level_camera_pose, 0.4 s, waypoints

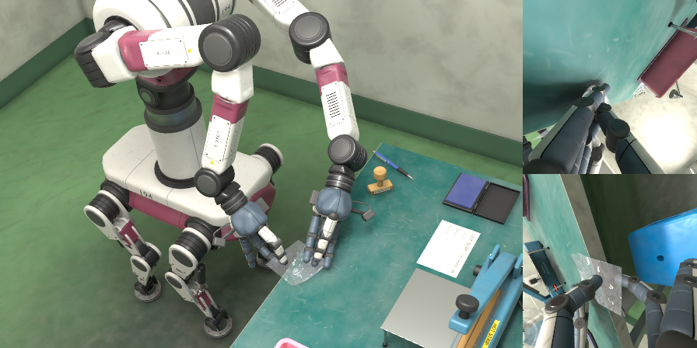R -113 1266 1040, 52 72 -46, -47 69 55, 18, tips 0 -20 144, 23 100 131, 0 16 146, -23 102 129. L -19 1230 1013, -34 53 -77, 24 -75 -62, 0, tips 0 -17 145, 23 -9 155, 0 -25 158, -23 -10 155. Camera 1268, -8 69 72, 99 12 0
R472816510552572454453569555018t500500500i500500500m500500500r500500500 L495807503466553423524425438000t500500500i500500500m500500500r500500500

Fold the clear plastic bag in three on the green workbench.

R471815511547579460449561560007t500507498i500501498m500492497r500498502 L495808503466553423523425438000t500482489m500551481
